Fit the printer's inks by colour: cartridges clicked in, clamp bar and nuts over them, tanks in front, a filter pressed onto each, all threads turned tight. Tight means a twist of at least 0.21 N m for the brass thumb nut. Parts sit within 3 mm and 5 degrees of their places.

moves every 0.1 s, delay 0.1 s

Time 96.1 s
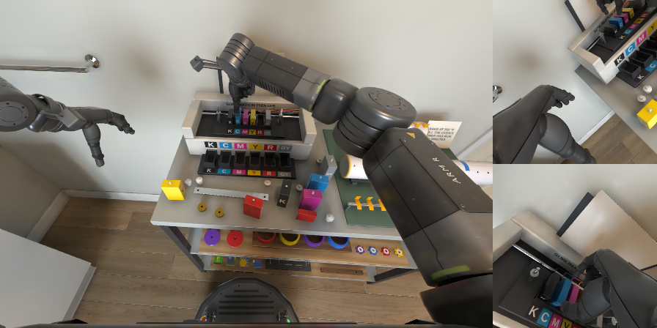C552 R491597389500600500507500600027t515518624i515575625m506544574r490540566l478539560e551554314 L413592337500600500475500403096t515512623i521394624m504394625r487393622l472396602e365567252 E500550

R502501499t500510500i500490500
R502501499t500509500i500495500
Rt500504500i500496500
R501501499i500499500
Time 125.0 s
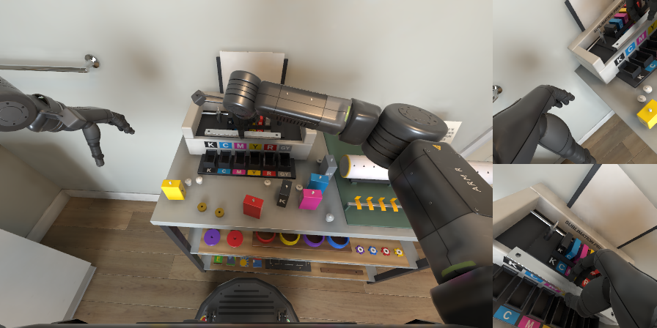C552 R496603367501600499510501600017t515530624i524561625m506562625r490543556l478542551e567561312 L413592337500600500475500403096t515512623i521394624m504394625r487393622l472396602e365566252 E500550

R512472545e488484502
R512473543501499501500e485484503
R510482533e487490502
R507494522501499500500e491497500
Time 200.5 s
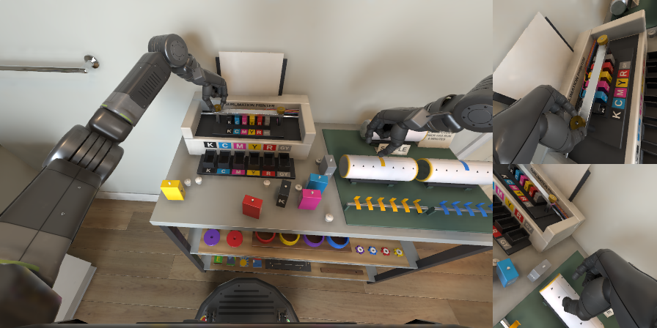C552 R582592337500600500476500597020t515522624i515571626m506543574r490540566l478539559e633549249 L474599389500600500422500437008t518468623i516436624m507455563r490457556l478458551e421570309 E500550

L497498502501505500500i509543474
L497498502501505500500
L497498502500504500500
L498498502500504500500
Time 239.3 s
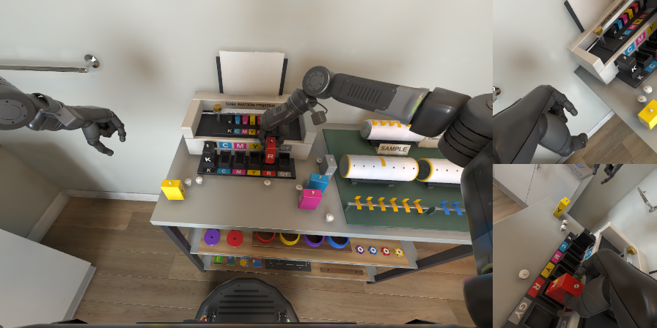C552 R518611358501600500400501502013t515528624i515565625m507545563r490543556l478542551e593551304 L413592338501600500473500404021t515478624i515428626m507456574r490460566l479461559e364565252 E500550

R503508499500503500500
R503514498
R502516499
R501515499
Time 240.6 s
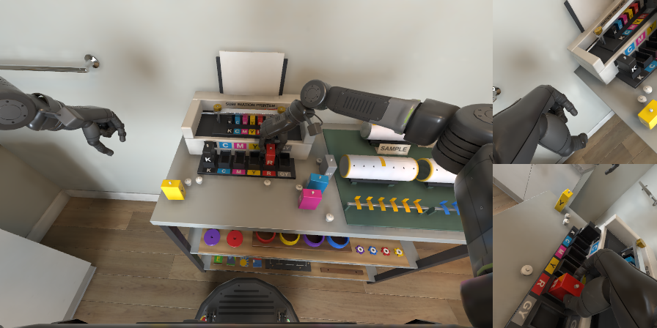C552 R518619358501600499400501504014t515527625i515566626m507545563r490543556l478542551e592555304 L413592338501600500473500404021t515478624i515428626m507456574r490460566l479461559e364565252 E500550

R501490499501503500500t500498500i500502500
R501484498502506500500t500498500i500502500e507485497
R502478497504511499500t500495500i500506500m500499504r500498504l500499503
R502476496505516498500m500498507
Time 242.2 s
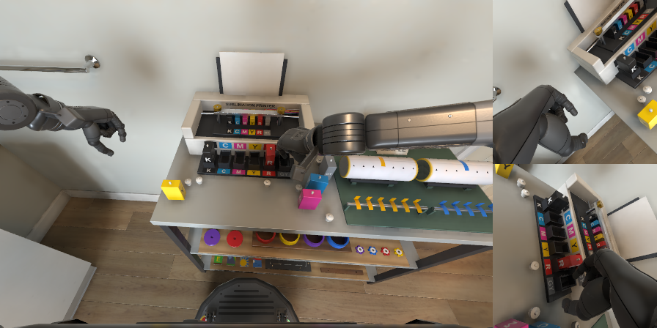C551 R531609338520596517436500577023t515520625i515574626m506543574r490540566l479540559e609535290 L413592339501600500473501404021t515478624i515428626m507456574r490460566l479461559e364565252 E500550

R512500481502520494500
R512500482502520494500
R512501482502521493500
R512500482502521493500
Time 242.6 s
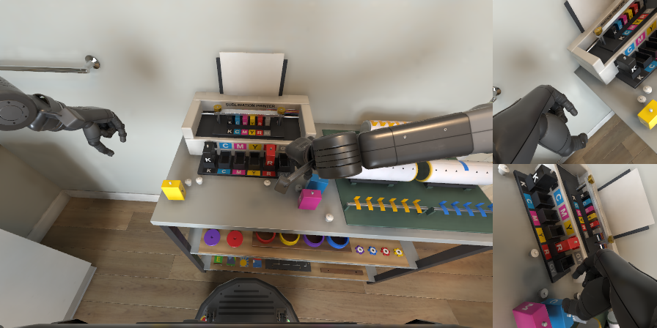C551 R536609330532594513459501591023t515520625i515574626m506543574r490540566l478539559e606535294 L413592339501600500473501404021t515478624i515428626m507456574r490460566l479461559e364565252 E500550

R512500481502521493500e477498516
R512500482502520494500e478498514
R511501483502520493500
R510503485501519494500
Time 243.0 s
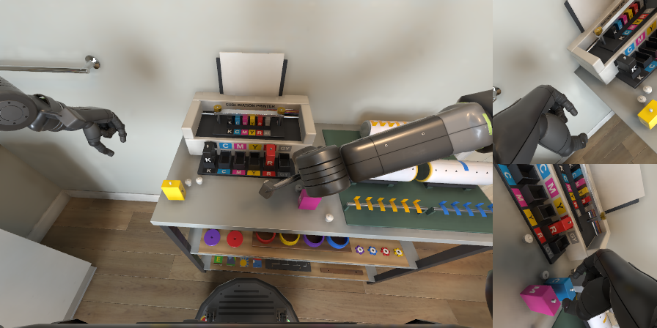C551 R541609323542590505486501599023t515520625i515574626m506543574r490540566l478539559e598535299 L413592339501600500473501404021t515478624i515428626m507456574r490460566l479461559e364565252 E500550

R507505491501515495500
R504507496501510496500
R501506499
R501503499500502499500
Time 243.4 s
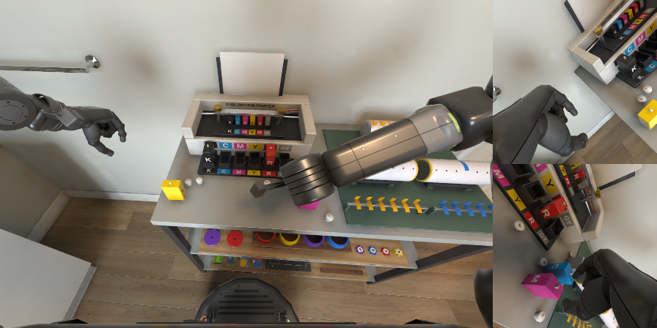C551 R544611319549587498507499600023t515520625i515574626m506543574r490540566l478539559e591537304 L413592338501600500473501404021t515478624i515428626m507456574r490460566l479461559e364565252 E500550

R501500499
hold
hold
R500507500499501500500
R500516500
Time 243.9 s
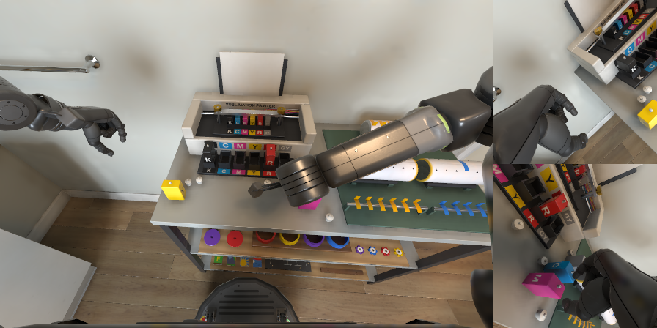C551 R544612318550587497509499600023t515520625i515574626m506543574r490540566l478539559e590538305 L413592339501600500473501404021t515478624i515428626m507456574r490460566l479461559e364565252 E500550

R500522500
R501521500500500500500
R501518500e493508504
R501515499e495507503
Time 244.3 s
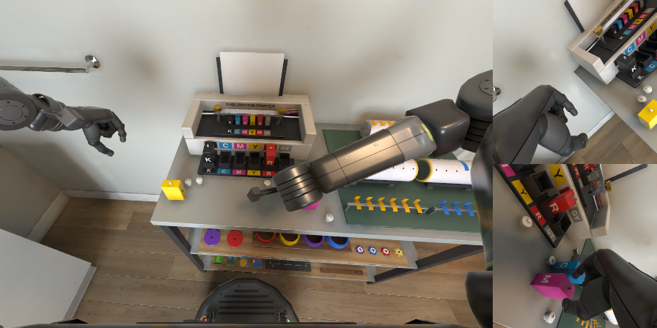C552 R544619319550587495510500600023t515520625i515574626m506543574r490540566l478539559e588543306 L413592338501600500473501404021t515478624i515428626m507456574r490460566l479461559e364565252 E500550

hold
R501502499
hold
hold
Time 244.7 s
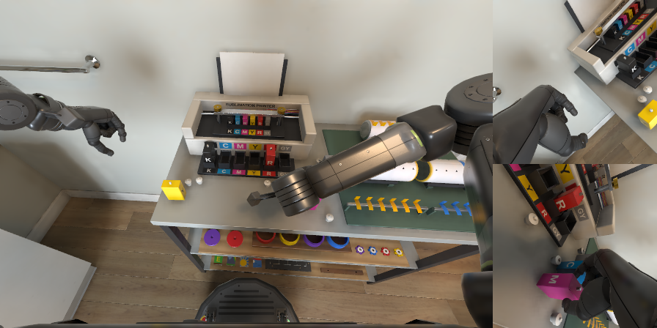C551 R544623319550587495510500600023t515520625i515574626m506543574r490540566l478539559e587545307 L413592339501600500473501404021t515478624i515428626m507456574r490460566l479461559e364565252 E500550

hold
Rt500506500i500493500
hold
Rt500506500i500493500
Rt500505500i500493500
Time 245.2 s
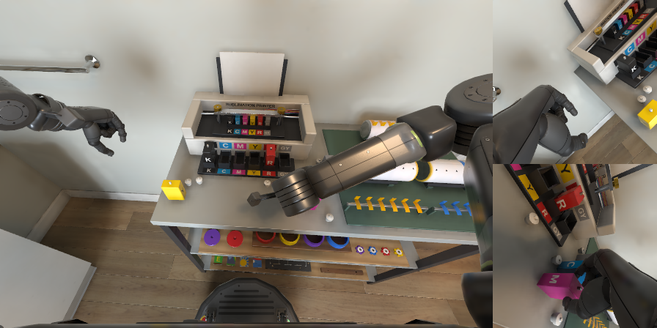C551 R544623319550587495510500600017t515524625i515569626m506543574r490540566l478539559e587545307 L413592338501600500473501404021t515478624i515428626m507456574r490460566l479461559e364565252 E500550

Rt500505500i500495500
Rt500503499i500495499
Rt501510497i502489496m500500499r500500498l501500498
Rt502517495i503483494m500500497r500500497
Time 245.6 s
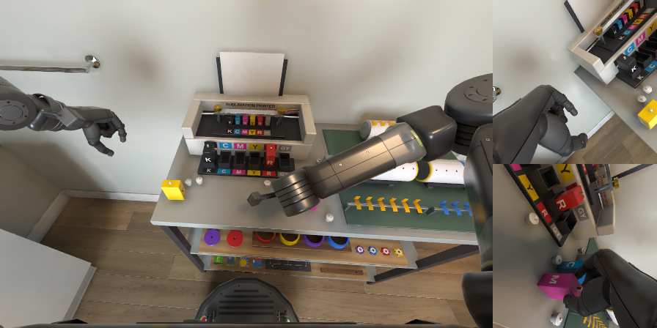C551 R544623319550587495510500600013t515526625i515566626m506543574r490540566l478539559e587545307 L413592339501600500473501404021t515478624i515428626m507456574r490460566l479461559e364565252 E500550

R501493500500499500500t502519494i503482494l501501497
R500483499500498500500m500500497r500500497
R500470499500493500500m500500497r500500497l501500497
R501461499500486500500m500500497l500500498
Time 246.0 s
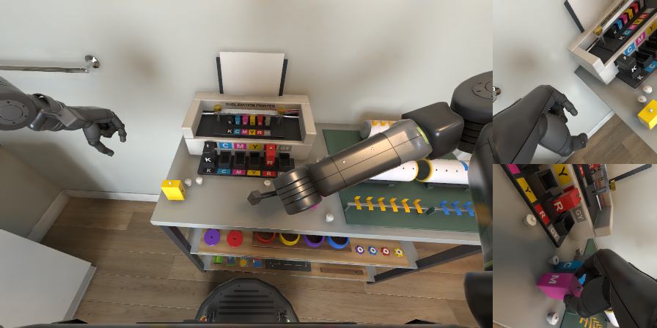C552 R544619318550587496508500600012t515527624i515565625m506543570r490540562l479540556e588543306 L413592338501600500473501404021t515478624i515428626m507456574r490460566l479461559e364565252 E500550

R498457501500481500500m500500497r500500497l500500498e518465484
R493460504500479500500m500500497l500500498
R484468510500479500500
R476477517500479500500m500500497r500501497l500501498
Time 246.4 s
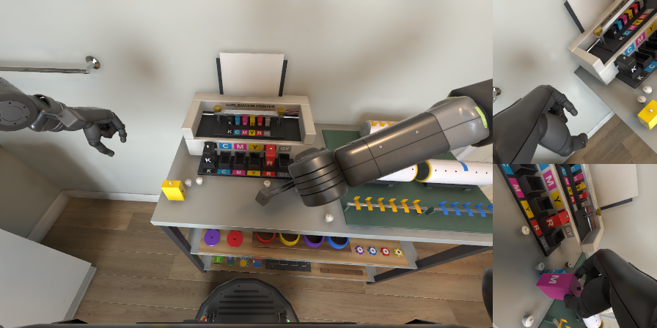C551 R542604320550586509483500598012t515528624i515565625m506543567r490540559l479540554e594532301 L413592339501600500473501404021t515478624i515428626m507456574r490460566l479461559e364565252 E500550

R470484523500479500500
R467488526500479500500
R466490527500478501500m500501498r500501499l500501499e491492501
R465490527500478501500e492493502
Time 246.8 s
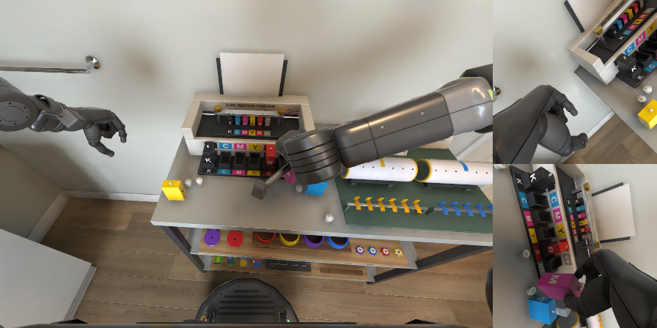C551 R529598330546586522455501590012t515528624i515565625m506543564r490541557l478541552e593527300 L413592339501600500473501404021t515478624i515428626m507456574r490460566l479461559e364565252 E500550

R466490526500479501500
R465489526500479501500r499501499
R466491526500479501500
R465490527501478501500
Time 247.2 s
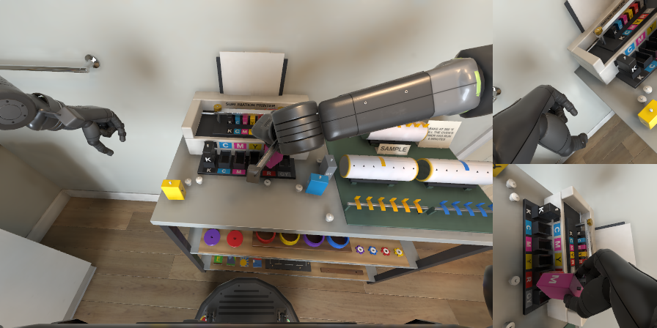C552 R515594341537587533432501573012t515528624i515565625m506544563r490542556l478541551e589525301 L413592338501600500473501404021t515478624i515428626m507456574r490460566l479461559e364565252 E500550

R466490527501478501500e486497505
R466490527500478501500e484498506
R468493526500479500500e483500507
R471499523500479501500e486504507
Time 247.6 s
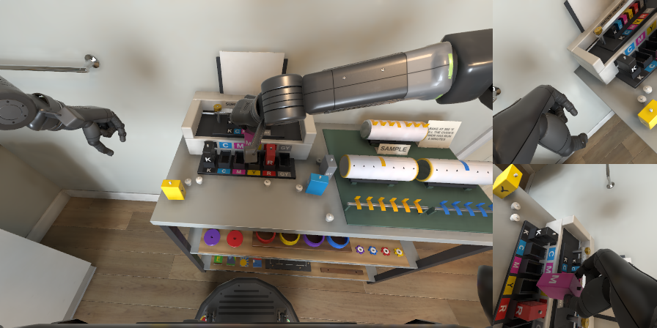C552 R501591352526587543413501550012t515528624i515565625m506544563r490542556l478541551e584524303 L413592338501600500473500404021t515478624i515428626m507456574r490460566l479461559e364565252 E500550

R479510517500479501500
R488523510500478501500
R496534505500479500500
R500539501500481501500
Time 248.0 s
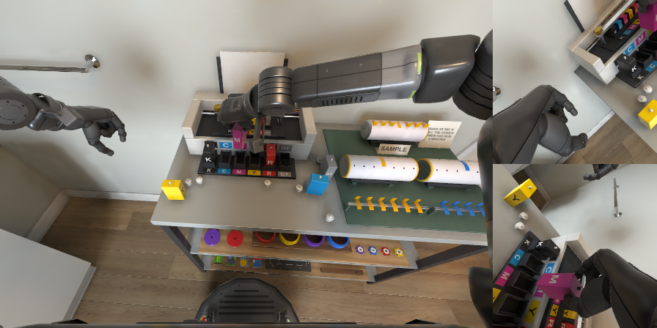C552 R492596359512587548403501523012t515528624i515565625m506544563r490542556l478541551e580527306 L413592338501600500473500404021t515478624i515428626m507456574r490460566l479461559e364565252 E500550

R502538499500486501500
R502531498
R501519499
R500508499
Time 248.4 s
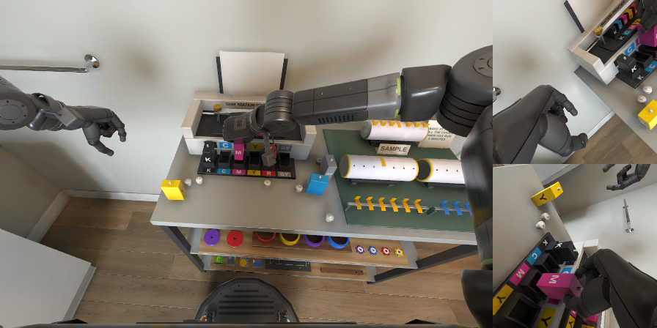C552 R492610359504587549400500507012t515528624i515565625m506544563r490542556l478541551e581536308 L413592338501600500473501404021t515478624i515428626m507456574r490460566l479461559e364565252 E500550

hold
hold
hold
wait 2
R502498499
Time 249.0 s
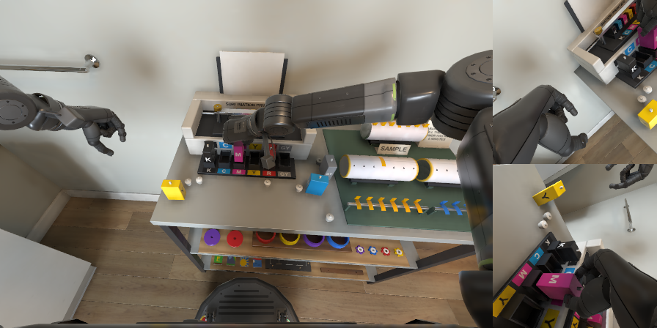C552 R492611359504587549400500508012t515528624i515565625m506544563r490542556l478541551e581538308 L413592338501600500473500404021t515478624i515428626m507456574r490460566l479461559e364565252 E500550

hold
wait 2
R501502498501499500500
R502507498501498500500
R502514498e497507502
